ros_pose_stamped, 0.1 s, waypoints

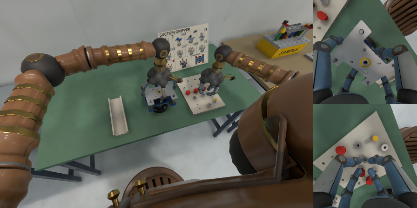R 518 -538 81, 0 0 -100, -13 99 0, 33, tips 0 -27 178, 26 0 179, 0 26 179, -27 0 179. L 563 -221 157, 0 0 -100, -100 6 0, 79, tips 0 52 178, 95 1 180, 0 -46 178, -95 1 180. Camera 103 -30 770, 52 -19 -83, -35 -94 0
right_pose: {position: {x: 0.5180, y: -0.5381, z: 0.0814}, orientation: {x: 0.064, y: -0.998, z: 0.001, w: 0.000}}
right_gripper: {position: 0.0334}
right_thumb: {thumb_x: 0.0000, thumb_y: -0.0269, thumb_z: 0.1784}
right_index: {index_x: 0.0265, index_y: -0.0002, index_z: 0.1787}
right_middle: {middle_x: 0.0000, middle_y: 0.0261, middle_z: 0.1787}
right_ring: {ring_x: -0.0268, ring_y: 0.0000, ring_z: 0.1789}
left_pose: {position: {x: 0.5625, y: -0.2210, z: 0.1574}, orientation: {x: -0.687, y: 0.727, z: 0.000, w: 0.000}}
left_gripper: {position: 0.0787}
left_thumb: {thumb_x: 0.0000, thumb_y: 0.0518, thumb_z: 0.1778}
left_index: {index_x: 0.0949, index_y: 0.0012, index_z: 0.1799}
left_middle: {middle_x: 0.0001, middle_y: -0.0465, middle_z: 0.1784}
left_ring: {ring_x: -0.0949, ring_y: 0.0007, ring_z: 0.1797}

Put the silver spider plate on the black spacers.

right_pose: {position: {x: 0.5178, y: -0.5382, z: 0.0816}, orientation: {x: 0.064, y: -0.998, z: 0.000, w: 0.000}}
right_gripper: {position: 0.0338}
right_thumb: {thumb_x: 0.0000, thumb_y: -0.0261, thumb_z: 0.1785}
right_index: {index_x: 0.0268, index_y: -0.0002, index_z: 0.1779}
right_middle: {middle_x: 0.0000, middle_y: 0.0262, middle_z: 0.1783}
right_ring: {ring_x: -0.0269, ring_y: 0.0000, ring_z: 0.1781}
left_pose: {position: {x: 0.5624, y: -0.2211, z: 0.1589}, orientation: {x: -0.688, y: 0.726, z: 0.000, w: 0.001}}
left_gripper: {position: 0.0641}
left_thumb: {thumb_x: 0.0000, thumb_y: 0.0424, thumb_z: 0.1747}
left_index: {index_x: 0.0728, index_y: -0.0016, index_z: 0.1820}
left_middle: {middle_x: 0.0001, middle_y: -0.0274, middle_z: 0.1721}
left_ring: {ring_x: -0.0724, ring_y: -0.0014, ring_z: 0.1817}
